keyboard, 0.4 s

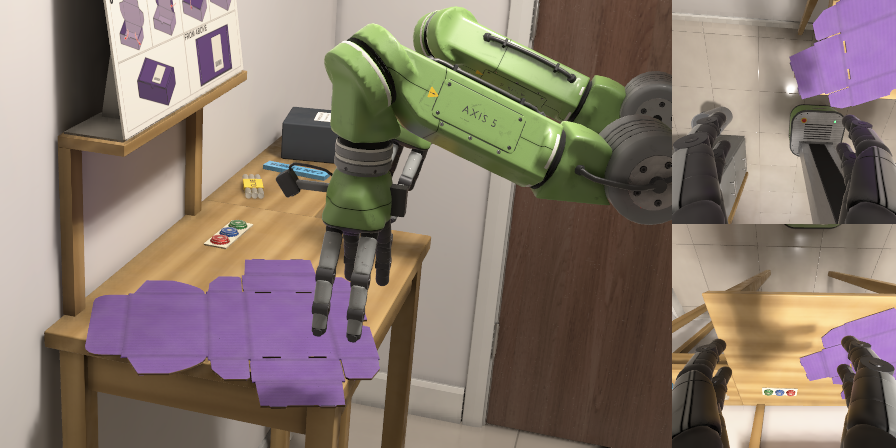R 115 564 1585, -24 97 6, -24 0 -97, 126, tips 18 -73 147, 18 73 147, -18 73 147, -18 -73 147. L 49 516 1106, 0 100 0, 24 0 97, 126, tips 18 73 147, 18 -73 147, -18 -73 147, -18 73 147. Base. Camera 1498, 2 36 93, 100 -6 0

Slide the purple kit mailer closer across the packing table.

R> a61 f18 s35 k1 q8 l4 x30 thumb 0 12 0 index 0 -16 0 middle 0 -15 0 ring 0 15 0 L> a24 f38 w69 q9 j2 x29 thumb 0 -12 0 index 0 16 0 middle 0 16 0 ring 0 -16 0
